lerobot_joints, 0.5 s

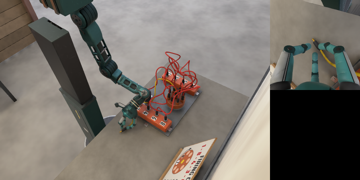R joints 78 7 66 -65 -100 -68, -31 -292 46, -50 5 -86, 86 -9 -50, 25, tips 0 -22 151, 18 10 151, -18 10 151. Torso joints 839. Base. Camera -409 -846 1180, 43 48 -77, 67 -73 -8
{"j1.pos": 78.1, "j2.pos": 6.9, "j3.pos": 66.3, "j4.pos": -65.4, "j5.pos": -100.4, "j6.pos": -67.6, "grip.pos": 17, "thumb_x.pos": 0.0, "thumb_y.pos": -21.5, "thumb_z.pos": 151.2, "index_x.pos": 17.7, "index_y.pos": 10.2, "index_z.pos": 151.0, "middle_x.pos": -17.8, "middle_y.pos": 10.3, "middle_z.pos": 150.8, "t1.pos": 839.5, "forward.pos": 0.0, "left.pos": 0.0, "turn_left.pos": 0.0}

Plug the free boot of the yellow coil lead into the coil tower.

{"j1.pos": 79.0, "j2.pos": 7.2, "j3.pos": 64.4, "j4.pos": -65.4, "j5.pos": -98.9, "j6.pos": -66.5, "grip.pos": 21, "thumb_x.pos": 0.0, "thumb_y.pos": -24.2, "thumb_z.pos": 152.8, "index_x.pos": 20.3, "index_y.pos": 12.1, "index_z.pos": 152.7, "middle_x.pos": -20.3, "middle_y.pos": 12.1, "middle_z.pos": 152.5, "t1.pos": 839.4, "forward.pos": 0.0, "left.pos": 0.0, "turn_left.pos": 0.0}
